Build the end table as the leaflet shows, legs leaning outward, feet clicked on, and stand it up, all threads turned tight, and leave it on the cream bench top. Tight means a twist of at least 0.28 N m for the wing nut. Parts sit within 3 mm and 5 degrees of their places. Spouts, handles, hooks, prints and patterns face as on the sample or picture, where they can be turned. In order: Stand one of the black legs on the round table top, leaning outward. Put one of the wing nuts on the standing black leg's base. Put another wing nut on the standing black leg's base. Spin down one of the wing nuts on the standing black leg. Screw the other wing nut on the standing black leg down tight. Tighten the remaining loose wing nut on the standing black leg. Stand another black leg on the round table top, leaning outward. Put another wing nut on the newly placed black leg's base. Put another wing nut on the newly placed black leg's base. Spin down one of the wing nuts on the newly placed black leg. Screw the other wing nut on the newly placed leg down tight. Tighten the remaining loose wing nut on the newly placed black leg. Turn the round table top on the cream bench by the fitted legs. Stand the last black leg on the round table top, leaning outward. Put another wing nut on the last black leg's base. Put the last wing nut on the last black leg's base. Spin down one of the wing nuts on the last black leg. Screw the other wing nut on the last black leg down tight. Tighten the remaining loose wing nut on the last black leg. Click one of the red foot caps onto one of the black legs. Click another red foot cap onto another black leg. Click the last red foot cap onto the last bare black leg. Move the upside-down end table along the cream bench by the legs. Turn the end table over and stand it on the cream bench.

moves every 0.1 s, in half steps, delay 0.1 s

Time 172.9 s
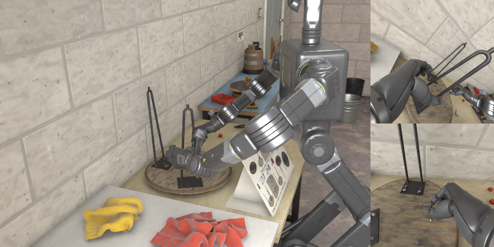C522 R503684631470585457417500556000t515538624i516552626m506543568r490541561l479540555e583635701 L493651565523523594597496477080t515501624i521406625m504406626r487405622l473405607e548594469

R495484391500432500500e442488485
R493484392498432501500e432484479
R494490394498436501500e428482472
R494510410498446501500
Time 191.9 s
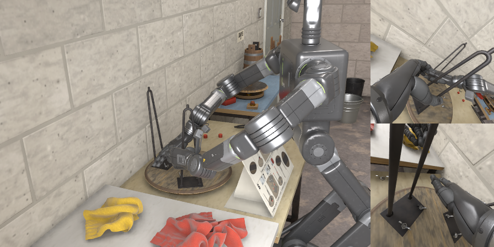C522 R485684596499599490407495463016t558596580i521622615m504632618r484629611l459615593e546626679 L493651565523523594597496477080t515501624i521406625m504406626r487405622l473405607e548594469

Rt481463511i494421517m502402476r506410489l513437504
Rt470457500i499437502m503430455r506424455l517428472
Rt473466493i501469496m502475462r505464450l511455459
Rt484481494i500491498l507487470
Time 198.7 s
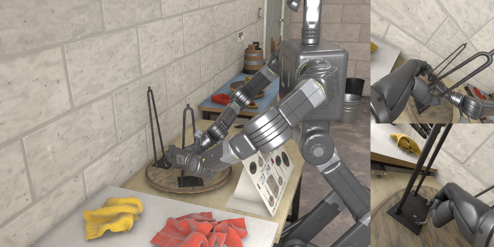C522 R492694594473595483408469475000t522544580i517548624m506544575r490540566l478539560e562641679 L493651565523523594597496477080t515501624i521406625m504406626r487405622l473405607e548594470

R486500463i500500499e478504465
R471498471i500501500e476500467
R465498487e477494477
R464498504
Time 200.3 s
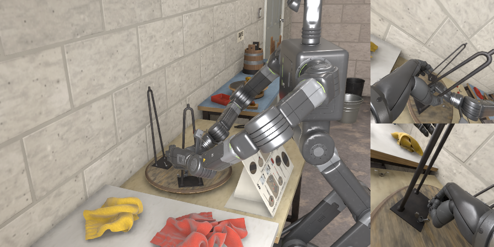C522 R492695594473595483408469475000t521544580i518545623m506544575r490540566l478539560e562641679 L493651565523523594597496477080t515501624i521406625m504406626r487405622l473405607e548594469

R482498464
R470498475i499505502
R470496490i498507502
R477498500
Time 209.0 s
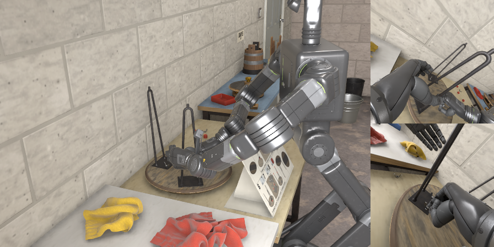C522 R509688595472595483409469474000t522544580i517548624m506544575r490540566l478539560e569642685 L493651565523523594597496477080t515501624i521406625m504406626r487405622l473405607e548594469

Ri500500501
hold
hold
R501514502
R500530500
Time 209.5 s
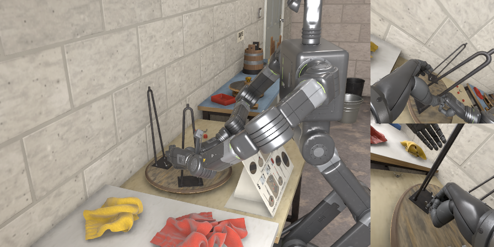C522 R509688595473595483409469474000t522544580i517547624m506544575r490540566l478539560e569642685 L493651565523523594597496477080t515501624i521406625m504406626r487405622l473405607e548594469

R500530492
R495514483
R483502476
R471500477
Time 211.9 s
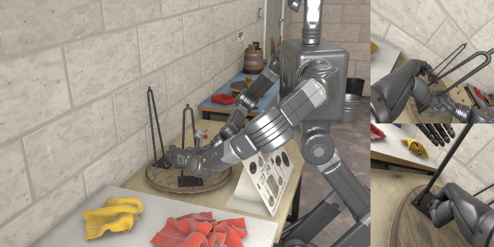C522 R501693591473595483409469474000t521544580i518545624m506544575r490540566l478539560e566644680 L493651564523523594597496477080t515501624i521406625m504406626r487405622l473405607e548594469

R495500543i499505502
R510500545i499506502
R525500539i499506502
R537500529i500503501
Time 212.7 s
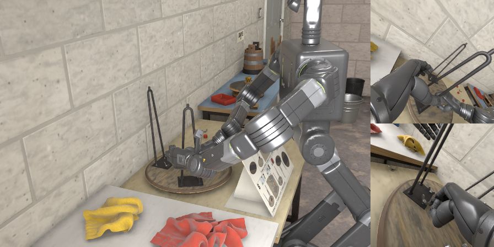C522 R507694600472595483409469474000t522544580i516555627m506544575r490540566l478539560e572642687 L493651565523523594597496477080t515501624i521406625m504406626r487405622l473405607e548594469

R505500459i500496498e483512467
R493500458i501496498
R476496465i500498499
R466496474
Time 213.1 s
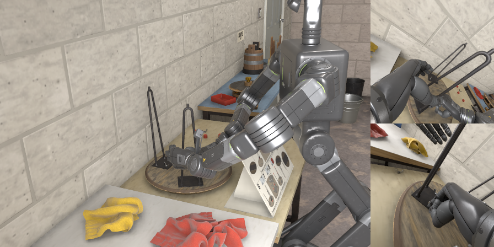C522 R508694593473595483408469474000t521544580i518545624m506544575r490540566l478539560e569645681 L493651565523523594597496477080t515501624i521406625m504406626r487405622l473405607e548594469

R461496492i500501500
R463498510i500501500
R472498526i499502500
R481498538i499503501
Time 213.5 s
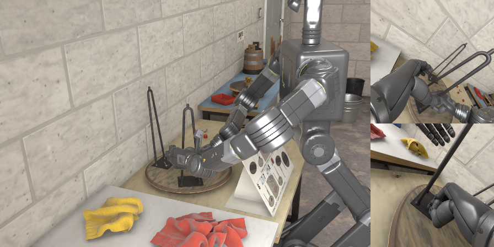C522 R501694592473595483409469474000t521543581i518543623m506544575r490540566l478539560e566643680 L493651564523523594597496477080t515501624i521406625m504406626r487405622l473405607e548594469

R498500544i499504501
R512500544i499504501
R529500538i499505501
R538500525i499505501e520494528
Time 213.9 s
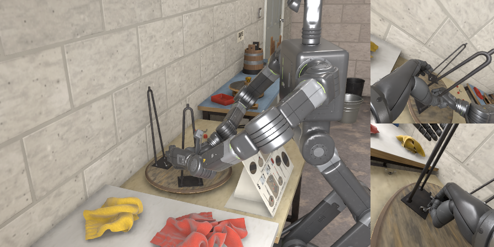C522 R501694598472595483409469474000t521544581i517546624m506544575r490540566l478539560e569642686 L493651564523523594597496477080t515501624i521406625m504406626r487405622l473405607e548594469

R541500507
R539500491i499505501
R530498473
R517498462
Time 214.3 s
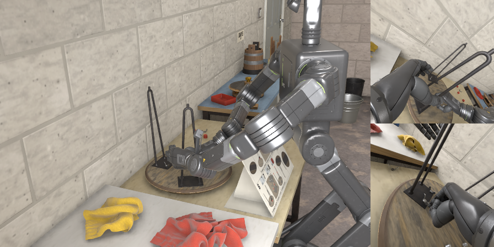C522 R508694599473595483408469474000t522544581i517549625m506544575r490540566l478539560e572643687 L493651565523523594597496477080t515501624i521406625m504406626r487405622l473405607e548594469

R501498458i499504501
R487498460
R473498468i499506501
R464498481i499506501
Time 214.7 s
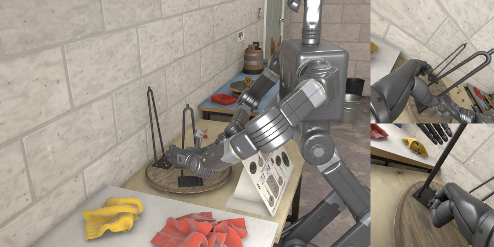C522 R508694592473595483408469474000t522544580i517548625m506544575r490540566l478539560e569645681 L493651565523523594597496477080t515501624i521406625m504406626r487405622l473405607e548594469

R460498498i499507501
R462498514e480484501
R474498528i498509502
R486500541
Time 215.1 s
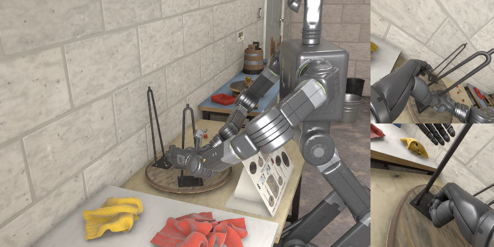C522 R500694592473595483409469474000t522544580i517549625m506544575r490540566l478539560e566643680 L493651564523523594597496477080t515501624i521406625m504406626r487405622l473405607e548594469

R504500545i499507501
R518500543i499505501
R531500531i499503500
R538498519i500500499
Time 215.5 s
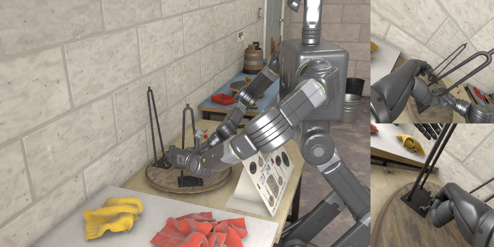C522 R501694599473595483409469474000t522544580i516553626m506544575r490540566l478539560e569641686 L493651565523523594597496477080t515501624i521406625m504406626r487405622l473405607e548594469

R540498502
R538500487i500499499
R527500472e500512484
R514500461i500500499
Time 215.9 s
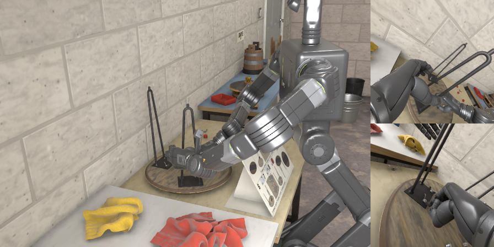C522 R508694599473595483408469474000t522544580i517551625m506544575r490540566l478539560e572643686 L493651565523523594597496477080t515501624i521406625m504406626r487405622l473405607e548594469

R495498460
R483498461
R472496473i499506501
R465496485i499506501
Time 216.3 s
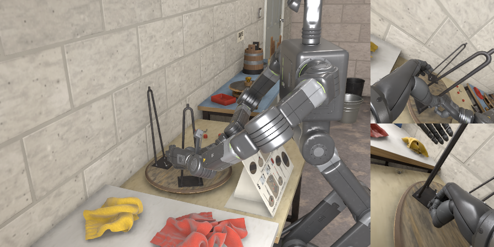C522 R507695592473595483408469474000t522544580i517546624m506544575r490540566l478539560e569645680 L493651565523523594597496477080t515501624i521406625m504406626r487405622l473405607e548594469

R467496501i499507502
R475498507
R486498508
hold
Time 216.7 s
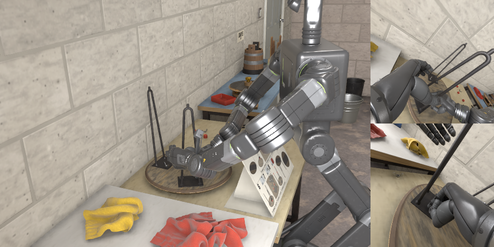C522 R502694591473595483409469474000t521544580i518547624m506544575r490540566l478539560e567645679 L494651564523523594597496477080t515501624i521406625m504406626r487405622l473405607e548594469

Ri498509502
Ri498510502
hold
R500498506i498511502
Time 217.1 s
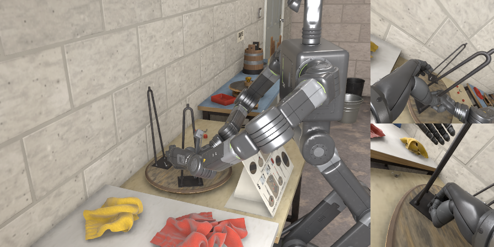C522 R502694591473595483409469474000t522544580i517547624m506544575r490540566l478539560e567645679 L494651564523523594597496477080t515501624i521406625m504406626r487405622l473405607e548594469

R505494505
R513486503i498511502
R515468500
R515456500e490488509
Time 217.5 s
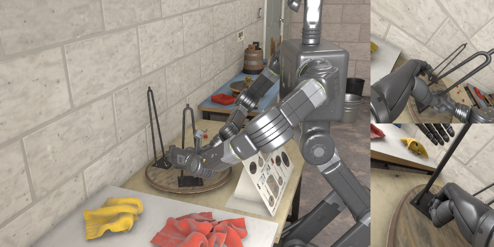C522 R504692591473595483409469474000t522544580i516553626m506544575r490540566l478539560e567645680 L493651565523523594597496477080t515501624i521406625m504406626r487405622l473405607e548594469

R510464499i500498499
Ri501495499
Ri501496499
hold
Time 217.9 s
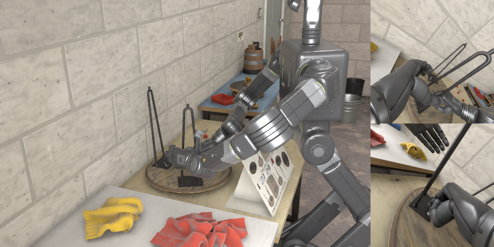C522 R505688591473595483409469474000t522544580i517549625m506544575r490540566l478539560e566643681 L493651565523523594597496477080t515501624i521406625m504406626r487405622l473405607e548594469

R501498502
Rt499500502i499502501
Rt499498518i498517504
Rt496481538i497537504
Rt495458539i498545500l501500500
Rt496449522i500540495
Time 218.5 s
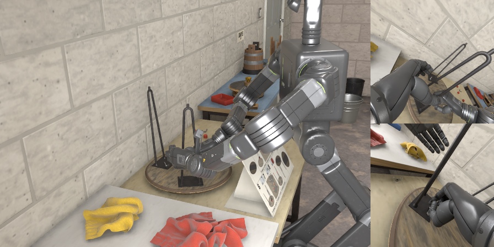C522 R505688591473595483409469474009t519535611i515574629m506544575r490540566l478539560e566643681 L493651565523523594597496477080t515501624i521406625m504406626r487405622l473405607e548594469

hold
Rt499483498
Rt499493499
hold
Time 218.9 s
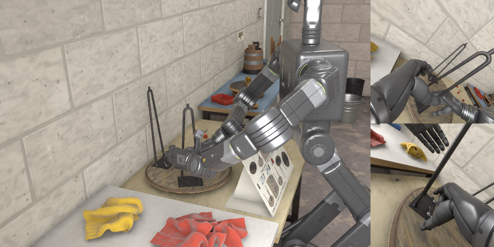C522 R505688591473595483409469474069t515488623i515601625m506544575r490540566l478539560e566643681 L493651565523523594597496477080t515501624i521406625m504406626r487405622l473405607e548594469

R499498504501500498500t500507501i500499500
R491496519511494493500t500514501i500493500
R480494539519488485500t500515501i500491500
R468492557529480478500t500512500i500493499
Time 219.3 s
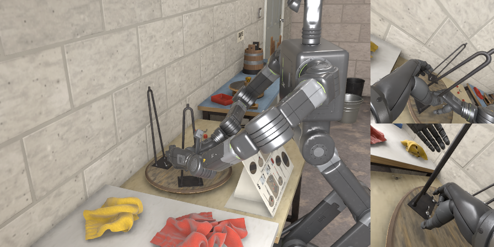C522 R503687596479597490408477468050t515503624i515591626m506544575r490540566l478539560e563640683 L493651565523523594597496477080t515501624i521406625m504406626r487405622l473405607e548594469

R461492569533474470500t500512500i500491499
R459490571536466465500t500513500i500489500
R463490568533462462500t500512500i500488500
R473488551527454462500t500510500i500488500
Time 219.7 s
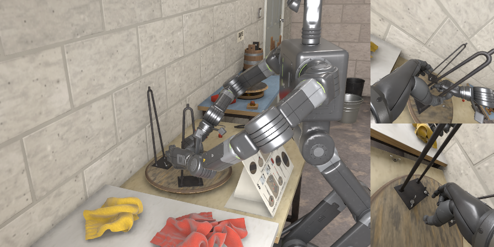C522 R496686608498600508414503449031t515516625i515580626m506544575r490540566l478539560e551624687 L493651565523523594597496477080t515501624i521406625m504406626r487405622l473405607e548594469

R481490536519450462500t500508500i500488500
R493488512507446465500t500508500i500488500
R504490493495444468500t500509500i499495500
R515490473484444473500t500503500i500494500
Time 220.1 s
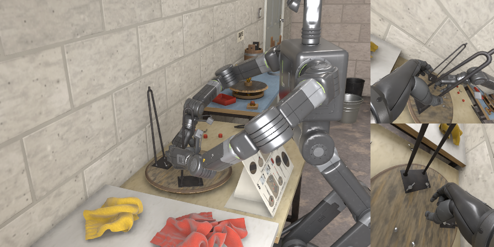C522 R495685611518597518444525421012t515528625i515567626m506543574r490540566l478539560e543614685 L493651565523523594597496477080t515501624i521406625m504406626r487405622l473405607e548594469

R524492460477444477500t500504500
R531490448469444484500t501507498i501490498m500500499r500500499l501500499
R534494441465446487500t500502500i500499500m501500500r500500501
R532502443466452489500m501500500r500500501
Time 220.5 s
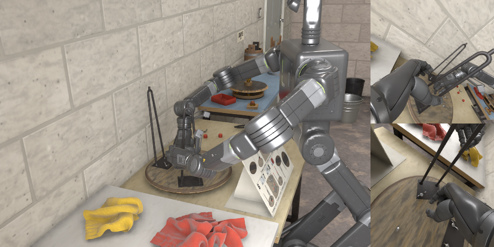C522 R500684601524597506477512403006t515532624i516561625m507543574r490540566l479539559e542618680 L493651565523523594597496477080t515501624i521406625m504406626r487405622l473405607e548594469

R528512451471460491500m500500501
R520524468479474493500m499500500
R510530483489486497500
R505522495496494499500
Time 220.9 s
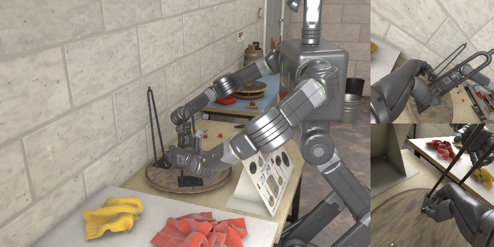C522 R503688595528596499494501400008t515530625i516563626m506544574r490540566l479539559e542624673 L493651564523523594597496477080t515501624i521406625m504406626r487405622l473405607e548594469

hold
R502500501
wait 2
R501502504500512500500
R501506504498524501500e510500522
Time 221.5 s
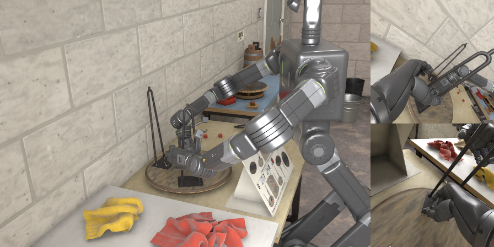C522 R504689595528596499494501400008t515530625i516563626m506544574r490540566l479539559e542625673 L493651565523523594597496477080t515501624i521406625m504406626r487405622l473405607e548594469

R504510505498530501500
R503510503500530500500
R503514503500520500500
R502518501501512502500
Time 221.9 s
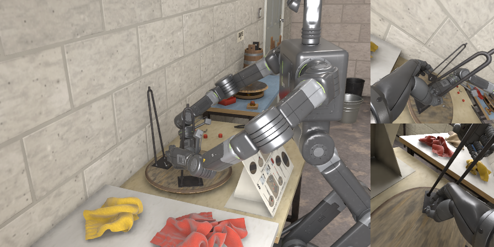C522 R504691595527596493475500403008t515530625i516563626m506544574r490540566l479539559e545625677 L493651565523523594597496477080t515501624i521406625m504406626r487405622l473405607e548594469

R502516501501516504500
R502510501502530506500
R503504503502540508500
R505500503505542509500
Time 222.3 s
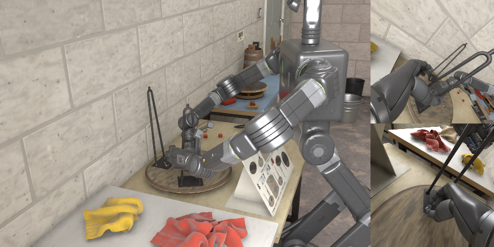C522 R504694595524597491462500408008t515530625i516563626m506544574r490540566l479539559e548626680 L493651565523523594597496477080t515501624i521406625m504406626r487405622l473405607e548594469

R504498501505542509500
R504498499504542507500
R504498499504542507500i499500499
R504498499506542507500
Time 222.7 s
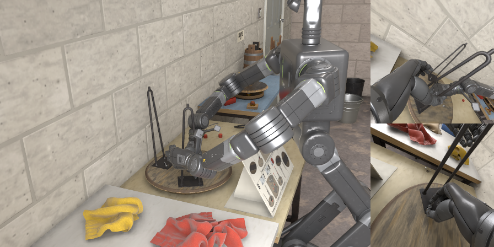C522 R504694595516598488438500421009t513530625i516563626m506544574r490540566l479539559e551627684 L493651565523523594597496477080t515501624i521406625m504406626r487405622l473405607e548594469

R504498499506542507500t503502499
R501498498506544507500
R501496498506544507500t504502500
R499496498505544505500t503505499i500498499r500500499
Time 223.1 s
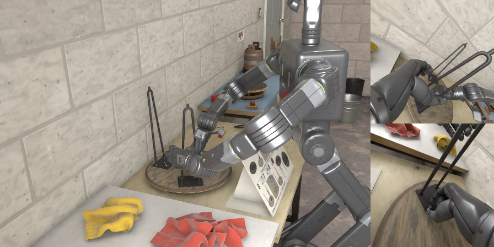C522 R504694594508599489419500441009t512529624i515563625m506544574r490540566l479539559e556634683 L493651565523523594597496477080t515501624i521406625m504406626r487405622l473405607e548594469

R499496498507542504500t504511498i501492498m500500498r500500497l500501498
R499498496507542504500t505516496i502487496m500500497l501500497
R499496496507542504500t506517495i502486495m500500497r500500497l501500497e507528465
R499496498509544504500t506515496i501489496m500500497r500500497
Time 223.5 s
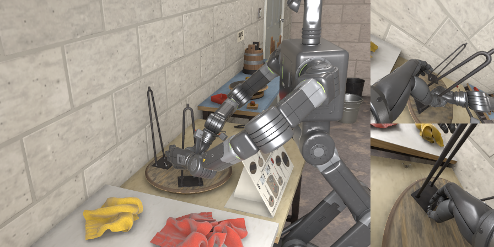C522 R504694594503600492406500465005t509532623i517559624m506544572r490540564l479539557e559640678 L493651565523523594597496477080t515501624i521406625m504406626r487405622l473405607e548594469

R498496499509544504500t507510498i500494498m500500497r500500497l500500498
R498496499509542502500t508507499i500497499m500500497r500500497l500500498
R498496499509542502500t508505500i499499500m500500497r500500497l500501498
R496496501508544500500t509504500i499500501m500500497l500501498
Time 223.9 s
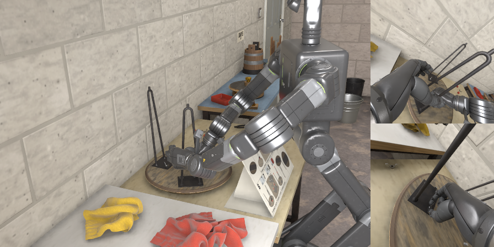C522 R503694594500600497400500495003t506533623i517557624m506544568r490540560l479539554e560645669 L493651565523523594597496477080t515501624i521406625m504406626r487405622l473405607e548594469

R497496503506544500500t510503500i499502501r500501499l500501499
R498498507504544501500t509501501i499503501m501500500r500502500l500501501e499514459
R500498508502544501500t510501501i498504501m500500502r500501502l500500502
R500498508500542500500t510500501i498505501m500500503r500500503l500500502
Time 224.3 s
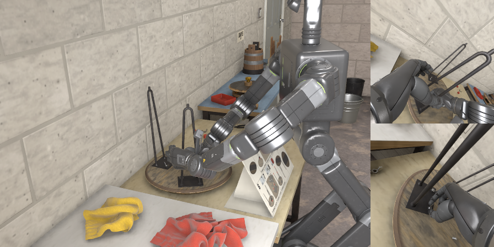C522 R503694594500600500402500520003t505532623i518556624m507544566r490541559l478541554e560648661 L493651564523523594597496477080t515501624i521406625m504406626r487405622l473405607e548594469

R500498508500530500500m500500503l501499502
R502498508502518499500m500500503r500499502l501499502
R502498508502512499500i498506501r500500502
R502498508502510499500m500500502r500500502l500500502
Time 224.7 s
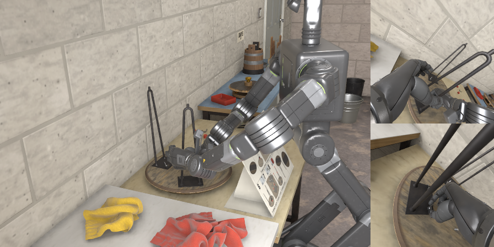C522 R503694594500600499407500536003t503532623i518556624m506544571r490541563l479539556e561650657 L493651564523523594597496477080t515501624i521406625m504406626r487405622l473405607e548594469

R502498508502510499500t512499501
R502498508502508501500
Rm500500501
R502498508502504499500r500500501
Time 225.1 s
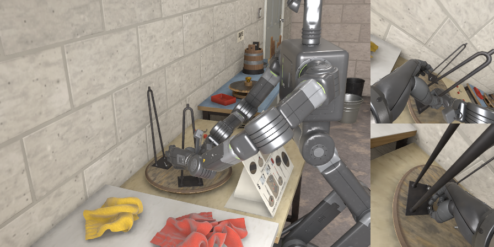C522 R503694594500600499408500540003t503532622i518556624m506544572r490541564l479540558e561650656 L493651564523523594597496477080t515501624i521406625m504406626r487405622l473405607e548594469

hold
hold
R502498508502490499500
R505496509500474500500
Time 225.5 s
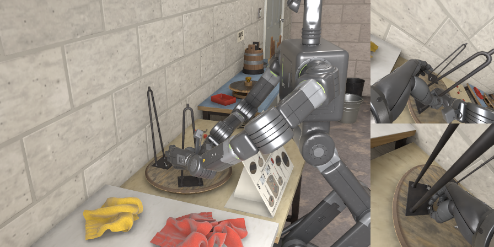C522 R503694594500600499408500538003t504532622i518556624m506544573r490541565l479540558e561650657 L493651564523523594597496477080t515501624i521406625m504406626r487405622l473405607e548594469

R505496509498458501500e496484553
R505496509496446501500e495476564
R504494507496438501500e494470570
R504488507496434501500t505501501i498503501e492464571
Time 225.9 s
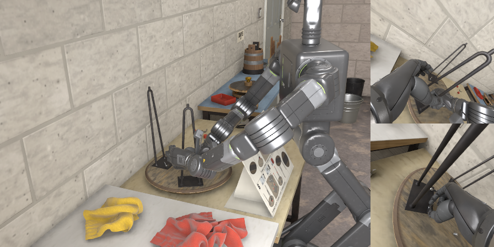C522 R503694594500600497400500507005t512531624i517559624m506544573r490541565l479540558e561646668 L493651565523523594597496477080t515501624i521406625m504406626r487405622l473405607e548594469

R501456504496436501500t504503500i499501500m500500499r500500499l500500499
R495424504496438501500i499498500m500500498r500500498
R487400499498436501500i500498500m500500497l500500498
R484400500500434500500t500497501i499503501m500500502r500500502l500500502
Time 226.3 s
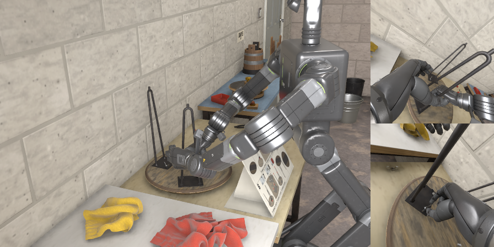C522 R502683595501600495406499467003t515534624i516559625m507544571r490541563l478540557e556637679 L493651565523523594597496477080t515501624i521406625m504406626r487405622l473405607e548594469

R481410499501432502500m500500502l501499502
R479424500501430502500m500500502l500500502
R479442500501430502500t500499500i500501500m500500502l500500501
R477458500501430502500
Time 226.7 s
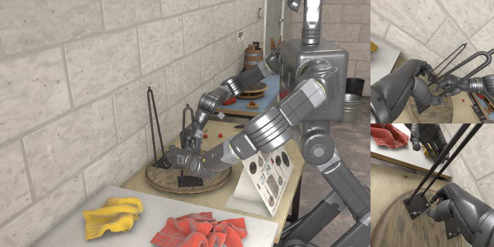C522 R498668595501600497430499429008t515531625i515563626m507544573r490541566l478539559e548623684 L493651565523523594597496477080t515501624i521406625m504406626r487405622l473405607e548594469

R479480500501432502500
R479498500501432502500
R481518499501432502500
R481536499501432502500
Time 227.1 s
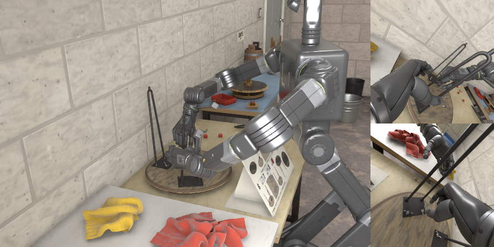C522 R493667594501600499468499405008t515531624i515563625m507544574r490541566l478539559e543617682 L493651565523523594597496477080t515501624i521406625m504406626r487405622l473405607e548594469

R481558499501430502500
R479572500501432502500
R482574501501438502500
R484570500501446502500
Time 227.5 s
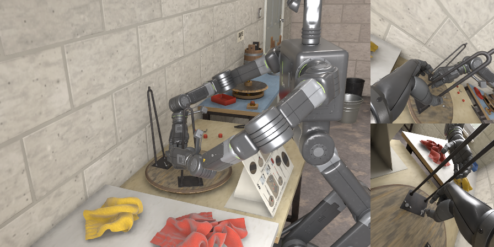C522 R490678594501600500506500400008t515531624i515563625m507544574r490541566l478539559e539621670 L493651565523523594597496477080t515501624i521406625m504406626r487405622l473405607e548594469

R490558501501460502500
R494544502501474502500
R499524502501486502500
hold
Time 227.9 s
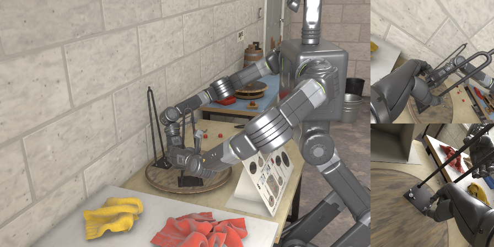C522 R488688594501600500529500404008t515531624i515563625m507544574r490541566l478539559e537623660 L493651564523523594597496477080t515501624i521406625m504406626r487405622l473405607e549594469

hold
hold
R499506504501498502500
R499514502501496502500
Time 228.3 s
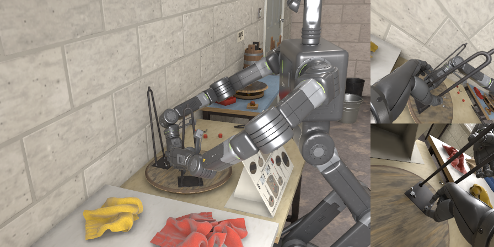C522 R487689594500600500531500405008t515531624i515563625m507544574r490541566l478539559e537623660 L493651565523523594597496477080t515501624i521406625m504406626r487405622l473405607e549594469

R501522502
R501520502500500500500
R501516502500514500500
R501508502498530501500e512508528
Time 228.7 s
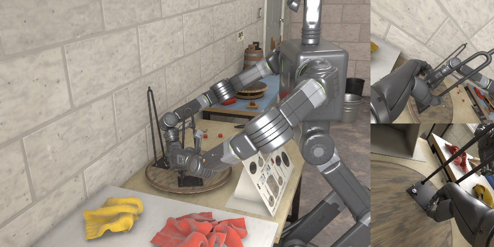C522 R487693594500600501530501405008t515531624i515563625m507544574r490541566l478539559e537625658 L493651564523523594597496477080t515501624i521406625m504406626r487405622l473405607e549594469

R502504501498540501500e516506541
R503500503500544500500
R502498501500542500500
R502498501500542500500
